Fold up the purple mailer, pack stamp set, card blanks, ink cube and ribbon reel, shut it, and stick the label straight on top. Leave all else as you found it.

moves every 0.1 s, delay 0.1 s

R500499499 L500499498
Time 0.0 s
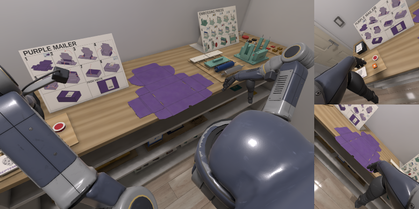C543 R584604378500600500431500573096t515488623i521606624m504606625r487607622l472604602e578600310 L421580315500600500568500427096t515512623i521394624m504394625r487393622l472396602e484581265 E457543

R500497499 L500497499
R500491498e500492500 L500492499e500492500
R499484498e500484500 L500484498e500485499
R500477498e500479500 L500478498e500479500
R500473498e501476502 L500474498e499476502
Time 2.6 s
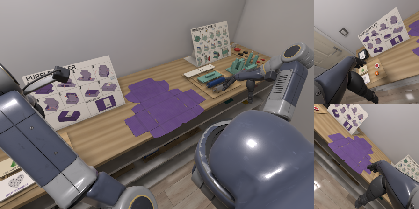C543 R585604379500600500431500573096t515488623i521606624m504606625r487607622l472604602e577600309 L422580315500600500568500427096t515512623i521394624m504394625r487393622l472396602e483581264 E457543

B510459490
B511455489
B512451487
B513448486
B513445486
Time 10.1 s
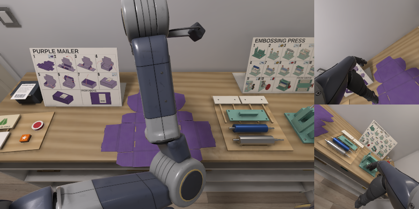C550 R663601280500600500500500600096t515488623i524605624m506606625r490540566l479539560e612598235 L492570351495599513508513401096t515512623i524395624m506394625r490460566l479461560e508582274 E500550

L480482506510495504500e484511517
L480482505510496505500e482512519
L480483504510496506500e479513519
L480483503510496507500e476514519
L481484501510496508500e474514519
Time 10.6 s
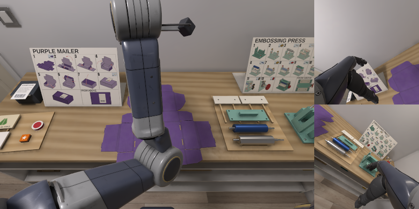C550 R663601280500600500500500600096t515488623i524605624m506606625r490540566l479539560e612598235 L481560356483594530514533407096t515512623i524395624m506394625r490460566l479461560e499589284 E500550

L483487500510497509500e471515518
L486489499509497509500e469514517
L487492499508498510500e468514515
L489497498508499511500e466515512
L491501497507500512500e463515510
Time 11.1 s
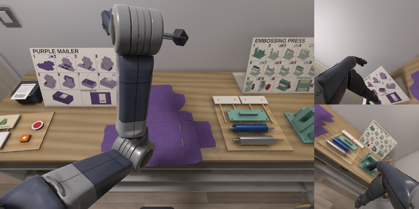C550 R663601280500600500500500600096t515488623i524605624m506606625r490540566l479539560e612598235 L473553357464582545510551415096t515512623i524395624m506394625r490460566l479461560e482597294 E500550

L493506497505501512500e462514508
L494512496503501512500e462513505
L495517495501502512500e461513502
L496522495499503512500e461513499
L496527495498504511500e461512496
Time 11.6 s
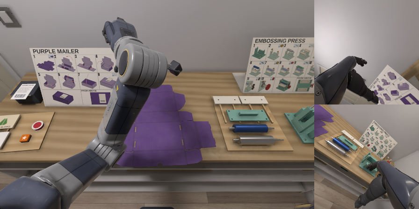C550 R663601280500600500500500600096t515488623i524605624m506606625r490540566l479539560e612598235 L469559355447568551495558419096t515512623i524395624m506394625r490460566l479461560e461605297 E500550

L494530495498504510500e460511494
L492531496497504509500e459509492
L490530497497504507500e459507490
L487528499498504504500e460505489
L485526501498504501500e461503488
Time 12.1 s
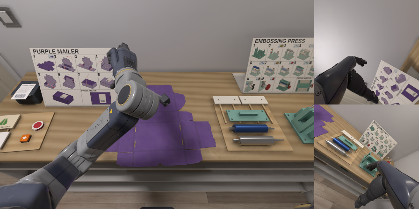C550 R664601280500600500500500600096t515488623i524605624m506606625r490540566l479539560e612598235 L465576354440560553479552417096t515512623i524395624m506394625r490460566l479461560e438611293 E500550

L484523502498504499500e463501487
L483523501498504498500e465500484
L483525499498504496500e466500481
L483526497497503495500e468499480
L484527495495502494500e472499478
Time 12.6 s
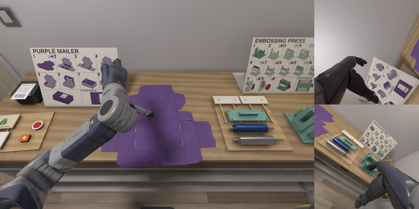C550 R664601280500600500500500600096t515488623i524605624m506606625r490540566l479539560e612598235 L457590355446564555474550417096t515512623i524395624m506394625r490460566l479461560e417612284 E500550

L485529492494502493500e475499476
L486530490494502493500e476499475
L488530488494501492500e478499475
L489529485493501490500e482499474
L491528483493500490500e485500473
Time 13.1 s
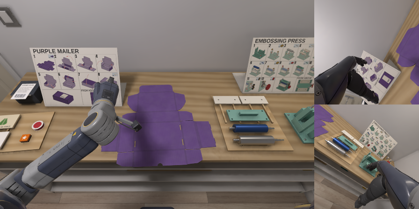C550 R664601280500600500500500600096t515488623i524605624m506606625r490540566l479539560e612598235 L450607350457576549478544413096t515512623i524395624m506394625r490460566l479461560e403612270 E500550

L493527482493500490500e489499474
L494526482492499489500e490499474
L495523482493499489500e492500475
L497521481493498489500e493500476
L499519481493498489500e495500478
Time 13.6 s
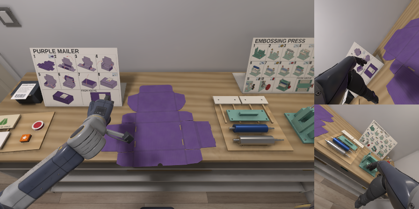C550 R664601280500600500500500600096t515488623i524605624m506606625r490540566l479539560e612598235 L448622340474589538487535407096t515512623i524395624m506394625r490460566l479461560e396611255 E500550

L500517483494498489500e497500479
L500515484495498490500e498500481
L501513484495498491500e499500483
L502511485495498491500e500500484
L502508487496498492500e501499486
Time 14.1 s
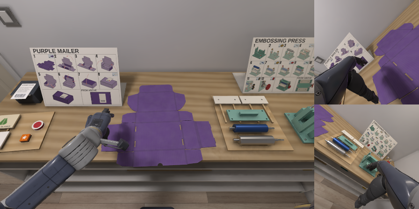C550 R664601281500600500500500600096t515488623i524605624m506606625r490540566l479539560e612598235 L450631330491596527497527404096t515512623i524395624m506394625r490460566l479461560e395611244 E500550

L502507489497498493500
L502506491497498494500
L502504492498498495500
L502503494499499496500
L500502496499499498500
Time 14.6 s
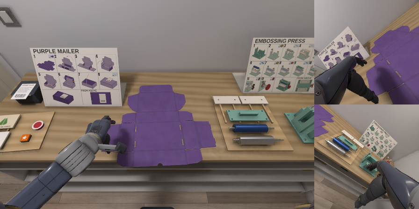C550 R664601281500600500500500600096t515488623i524605624m506606625r490540566l479539560e612598235 L452635325501598522504522402096t515512623i524395624m506394625r490460566l479461560e395611237 E500550

L499501497499500499500
hold
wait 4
L498499499
hold
hold
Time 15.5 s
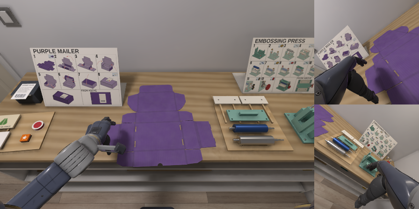C550 R664601281500600500500500600096t515488623i524605624m506606625r490540566l479539560e612598235 L452635324503598521504521402096t515512623i524395624m506394625r490460566l479461560e395611236 E500550

R485499505501500500500t500502501i500497501m500498500 L499502499t500498501i500503501m500502500
R470499511t500510501i500487501m500490500 L499504499t500490501i500513501m500510500e496496502
R460500515502499500500t500511501i500485501m500488500 L499506499t500489501i500515501m500512500e493494504
R454500517503499501500t500514501i500488500m500488500 L499507499t500486501i500512500m500512500e493493503
R450501519503500501500t500506500i500502499m500499500 L499508499t500494500i500498499m500501500e493493503
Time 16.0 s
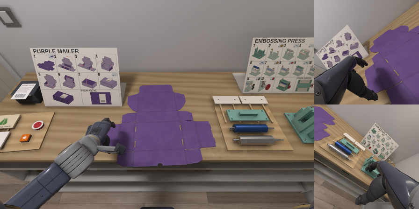C550 R653601285500600502499498600085t515496624i524594626m506598625r490540566l479539560e608604237 L452637324502598521504521402085t515504624i524406626m506402625r490460566l479461560e393609237 E500550

R449502519503499501500t500510501i500497500m500495500r500500499l500501499 L500508498t500490501i500503500m500505500r500500499l500500499e494494503
R449504519503499501500t500503500r500500499 L500507498t500497500r500500499e494494504
R450504519502499501500t500503500r501500500 L499507499500499500500t500497500r500500501e495494504
R451505519502499501500t500499500i500499500m500499500r500500501 L499508499i500501500r500500501e497497501
R451506519503499501500t500512500i499494500m500494500r500500499l501500499 L500507499t500487499i499506500m500507499r500500499l500500499
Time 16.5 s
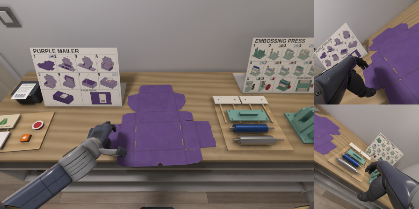C550 R625603297499600507498493600068t515506625i524588626m506590625r490540566l478539559e595616241 L452641324502598521505521402068t515494625i524412626m506410625r490460566l479461559e390606239 E500550

R451508519503500501500t500500499i500499500m500497500r499500500l500499500 L499507499t499500500i500501500m500502500r500500499l500500501
R452509519503500501500t500506500i500497500m500496500r500500499 L500507499t500493500i500504500m500505500l501500500
R451510519503499501500t500494500i500503500m500501500r500500501l500500501 L500507499t500507500i500497500m500498501r500500501l500500501e498499500
R451511518503499501500t500496500i500502500 L500507499i500498500e496496503
R452513518503499501500 L499508499e495494505
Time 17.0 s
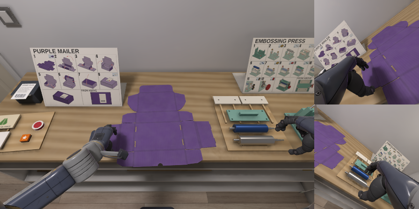C550 R598608308498599512498488599060t515511625i524585626m506586625r490540566l478539559e579625245 L452646324502598521505521402058t515488625i524415626m506415625r490460565l479461559e390606238 E500550

R453515518503499501500 L500507499e495495505
R454518518 L500507499e498498502
R455521518503499500500 L500507499l501500500e500501500
R456524517 L500507499
R458527515503500501500 L500507499
